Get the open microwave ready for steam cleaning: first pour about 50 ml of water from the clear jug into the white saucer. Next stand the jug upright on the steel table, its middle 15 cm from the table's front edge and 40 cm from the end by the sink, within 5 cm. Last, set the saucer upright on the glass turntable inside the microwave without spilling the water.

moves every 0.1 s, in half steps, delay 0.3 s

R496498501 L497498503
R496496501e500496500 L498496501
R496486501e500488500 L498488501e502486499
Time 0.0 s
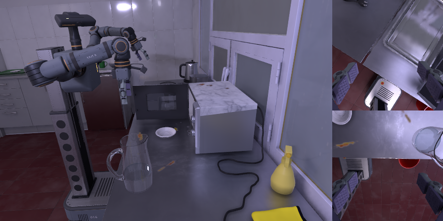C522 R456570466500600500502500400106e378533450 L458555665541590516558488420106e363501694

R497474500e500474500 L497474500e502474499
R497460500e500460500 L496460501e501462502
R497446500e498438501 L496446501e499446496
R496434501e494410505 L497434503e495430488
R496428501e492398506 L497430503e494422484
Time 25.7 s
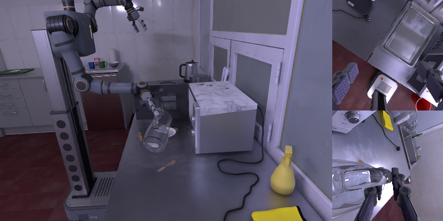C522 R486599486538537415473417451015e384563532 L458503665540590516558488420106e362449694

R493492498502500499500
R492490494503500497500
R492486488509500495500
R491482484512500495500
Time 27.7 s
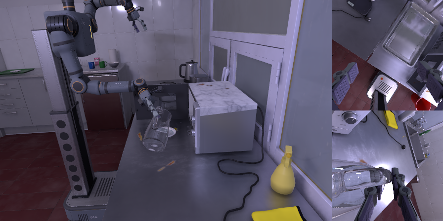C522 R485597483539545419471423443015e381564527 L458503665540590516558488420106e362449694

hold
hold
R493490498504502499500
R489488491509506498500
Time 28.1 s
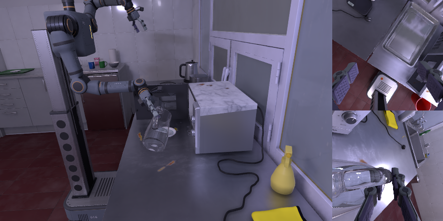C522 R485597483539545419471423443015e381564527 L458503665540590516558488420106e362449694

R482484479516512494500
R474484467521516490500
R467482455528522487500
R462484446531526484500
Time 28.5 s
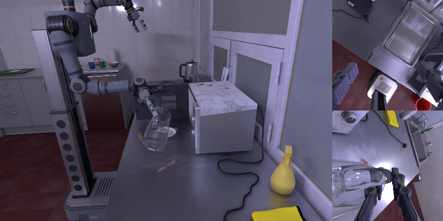C522 R484597482537549421469426440015e381564525 L458503665540590516558488420106e362449694

R455486438533530483500
R452490434531534481500
R449494431530534480500
R449496428527536480500
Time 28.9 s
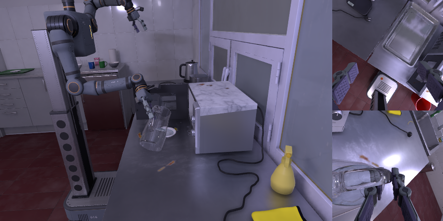C522 R479595474531561427455441433015e379564514 L458503665540590515558488420106e362449694

R447500425527536480500
R445502423526538478500
R446502420526538478500
R447504419525538476500
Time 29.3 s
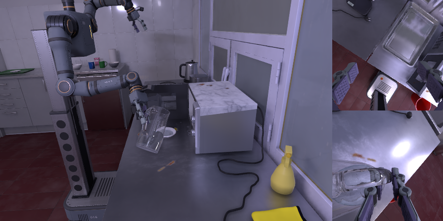C522 R471596462525570433437459434015e376559495 L458503665540590515558488420106e362449694

R449506418522540476500
R450508416521540475500
R453510414518540474500
R456510411519540473500
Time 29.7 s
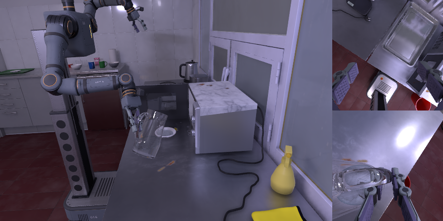C522 R463598448520577439420477445015e371547476 L458503665540590515558488420106e362449694

R462512409516542473500
R465512406515542471500
R470512402512542471500
R471514398511542470500
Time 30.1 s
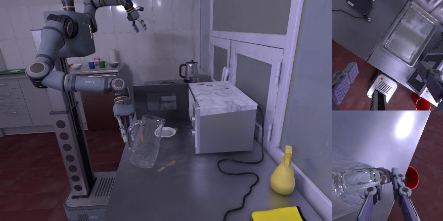C522 R457602433517580443407494463015e368534464 L458503665540590516558488420106e362449694

R478514393508542469500
R481516388508544469500
R487516383505544469500
R492516379503544469500
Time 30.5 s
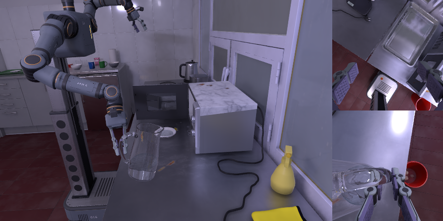C522 R452607415515582445401509487015e369529460 L458503665540590516558488420106e362449694

R497516382500540469500
R499518393497536471500
R501522421496526477500
R501528449497518481500
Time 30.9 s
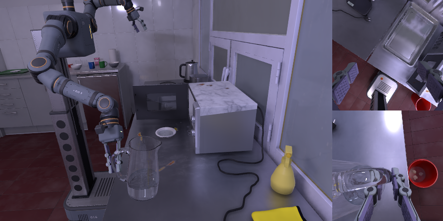C522 R451611395511582444403522512015e378533463 L458503664540590516558488420106e362449694

R501528476
R502522493
R501510502
R503506503499498493522
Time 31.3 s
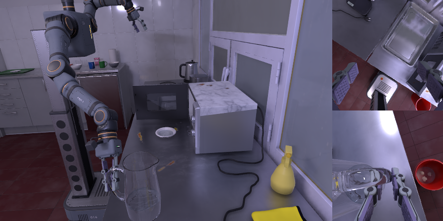C522 R451618383510581442408529525015e392536468 L458503664540590516558488420106e363449695

R500504506
hold
hold
hold
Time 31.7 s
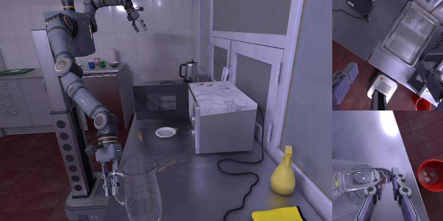C522 R451619383511580441408531525016e398535470 L458503665541590516558488420106e362449694

hold
hold
hold
hold
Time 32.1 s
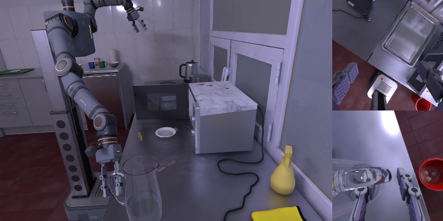C522 R451620383513580442409532525037e397536470 L458503665540590516558488420106e362449694

hold
R500498503
hold
hold
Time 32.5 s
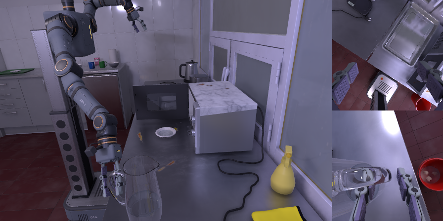C522 R451620383513580442409532525037e397536470 L458503665540590516558488420106e362449694

hold
hold
R497492515
R496484529
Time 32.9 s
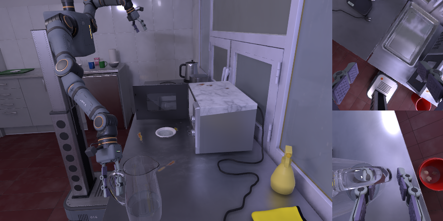C522 R452620383513580442409532525037e397536470 L458503665540590516558488420106e362449694

R494470558
R495458583
R502456611502496499500
R512462629503492497497
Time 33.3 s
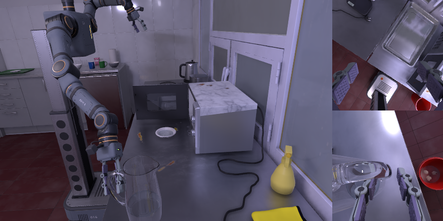C522 R452618387513580442409532525037e389537469 L458503665540590516558488420106e362449694

R524476637507488496500
R532488640509486495500
R538494641510484494500
R537496642512482492497
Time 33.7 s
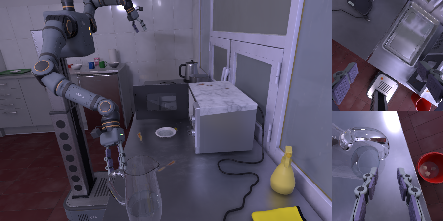C522 R453612406516580443408533521035e374535464 L458503665540590516558488420106e362448694

R534494642512480490500
R529492643512480490500
R528490641514480488500
R527488643515480487500
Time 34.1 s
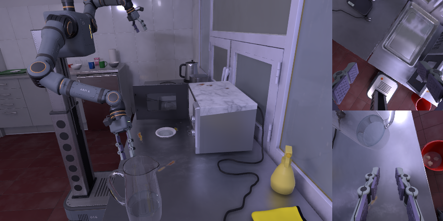C522 R459612429524583449408536514031e369537466 L458503665540590516558488420106e362448694

R527486643515480487500
R525484644517480486496
R522480644517480483500
R519476643517480483495
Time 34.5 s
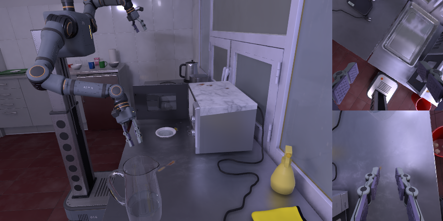C522 R464610452535584458409541507031e365542471 L458503665540590516558488420106e362448694

R518474642519480482500
R518470642519480482500
R518468642520480480500
R515466642519482479496
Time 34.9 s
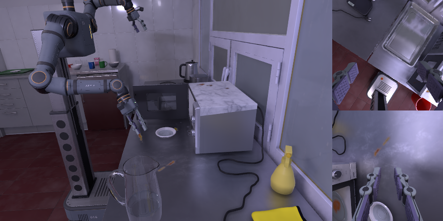C522 R467607475547583470413549501026e361549479 L458503665540590516558488420106e362448694

R515464642520482478500
R511464640520484478500
R510464636520484480500
R509466628519486482500
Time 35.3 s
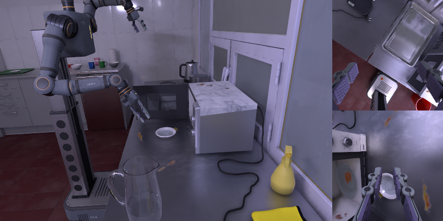C522 R470602498558580484419559498022e356556494 L458503665540590516558488420106e362448694

R507472604515488484500
R504480576512492487497
R501490541
R500496518
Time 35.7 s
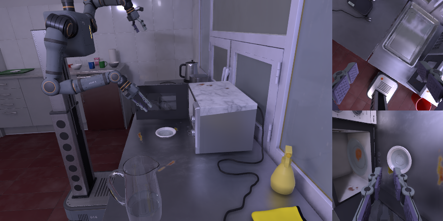C522 R471596519567574497426567499022e352562516 L458503666540590516558488420106e362448694

hold
hold
hold
hold
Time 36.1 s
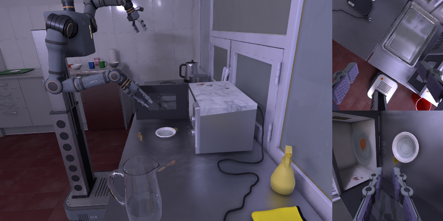C522 R472595525569572500428569499019e351562523 L458503666540590516558488420106e363448694

hold
hold
hold
hold
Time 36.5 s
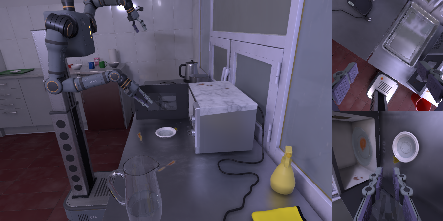C522 R472595525569572501428569499019e351562523 L458503666540590515558488420106e363448694

hold
R497500497
R498500494
hold
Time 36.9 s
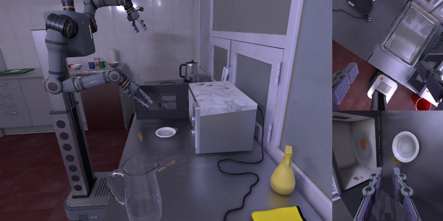C522 R472595525569572501428569499019e351562523 L458503666540590515558488420106e362448694

hold
hold
hold
R497502500 L496500498
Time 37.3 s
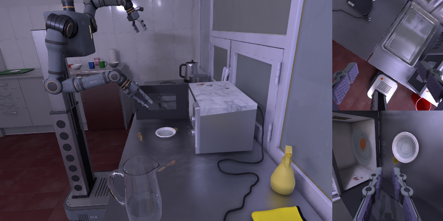C522 R472596524569572501428569499019e351562521 L458503666540590515558488420106e362448694

R497510500e502510499 L496508498e501512502
R497524500e502524499 L496522498e500526500
R499538498e503542497 L497538500e500540500
R499554498e502552499 L499554498e504558505
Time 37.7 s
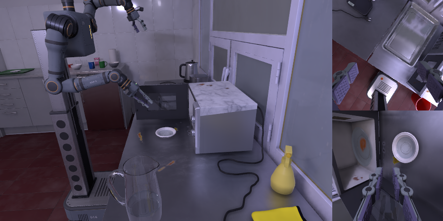C522 R472596524569572501428569499019e351562522 L458503666540590515558488420106e363449694

R499564498e502556499 L499564498e508572512
R499562498e500556500 L499562498e505570509
R497560500e500556500 L496560498e504566507
R497556500e502556499 L496554498e501558502
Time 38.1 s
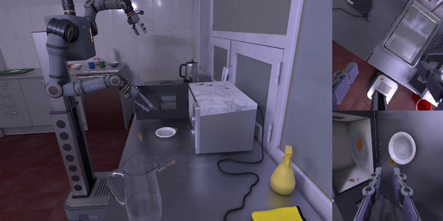C522 R472604524569572501428569499019e351569521 L458511666541590515558488420106e363457695

R496554498e502556499 L496554498e501556502
R497552497e502556499 L496552498e500552497
R499554498e502556499 L497554500e502554499
R499554498e502556499 L499554498e500554500
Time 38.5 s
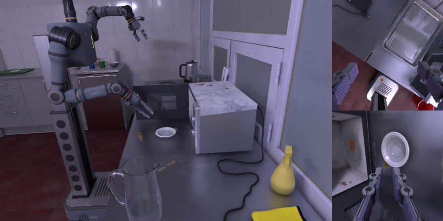C522 R472614525569572501428569499019e351578522 L458521666541590515558487420106e364468696

R499552498e502556499 L499552498e499552498
R499552498e502556499 L496552498e499552498
R499548498e502556499 L496548498e496546493
R499540498e503556497 L496538498e493532485
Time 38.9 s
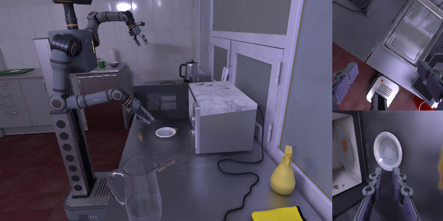C522 R472623524569572501428569499019e351587521 L458530666541590515558488420106e364477696

R499524498e503540497 L499522498e493516485
hold
L497500497
hold
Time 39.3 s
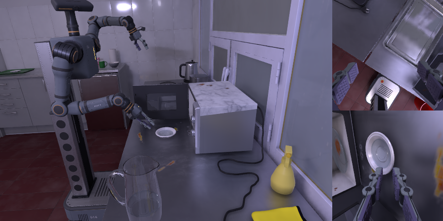C522 R472630524569572501428569499019e351596521 L458538666540590516558488420106e363483694

hold
hold
R502508496500498500500
R508516491
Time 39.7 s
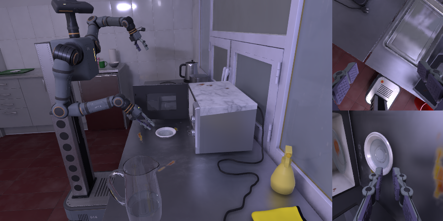C522 R472631524569572501428569499019e351597521 L458538666541590516558488420106e362483694

R518530487
R524538485
R528540490
R529534494
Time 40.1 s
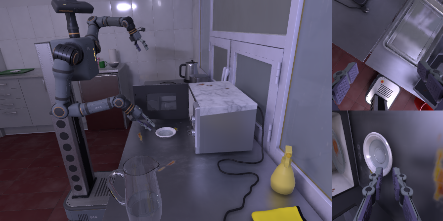C522 R473633524569572501428569499019e353597519 L458538666541590515558488420106e362483694

R524528498
R520522499
hold
hold
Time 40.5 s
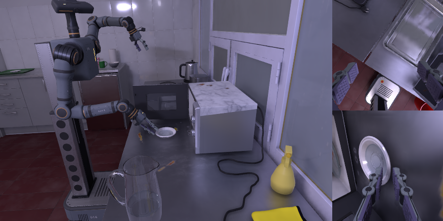C522 R478639522569572501428569499019e357598518 L458538666541590515558488420106e362483694

hold
hold
R499500498500500500481
hold
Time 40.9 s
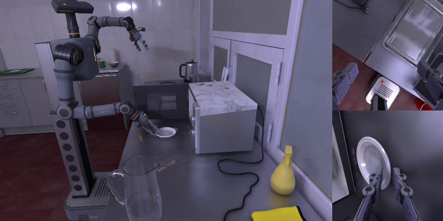C522 R480641522569572501428569499019e359598519 L458538666540590515558488420106e362483694

hold
hold
hold
hold
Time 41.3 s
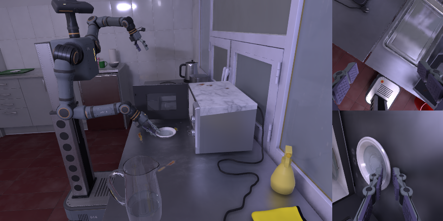C522 R480641522569572501428569499010e359598519 L458538666540590515558488420106e362483694

hold
hold
R497496500
R499492498
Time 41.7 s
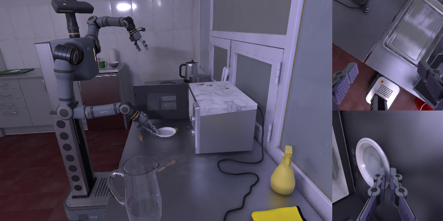C522 R480641522569572501428569499005e359598519 L458538666540590516558488420106e362483694

R499484498
R500476500
R498476501
R497484500
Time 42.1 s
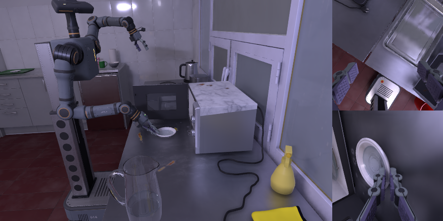C522 R480640522569572501428569499005e359598519 L458538666540590516558488420106e362483694

R499490498
hold
hold
hold
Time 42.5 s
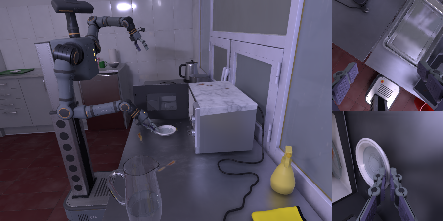C522 R480638522569572501428569499005e359598519 L458538666540590516558488420106e362483694

hold
R503492500
R508488501
R521476503
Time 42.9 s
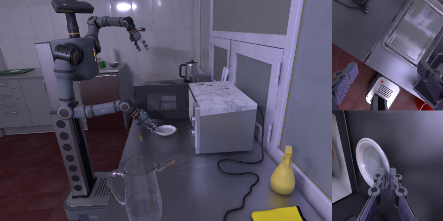C522 R480638522569572501428569499005e359598518 L458538666540590516558488420106e362483694

R536468506501500502500
R553454510
R570446514503500503500
R584442518
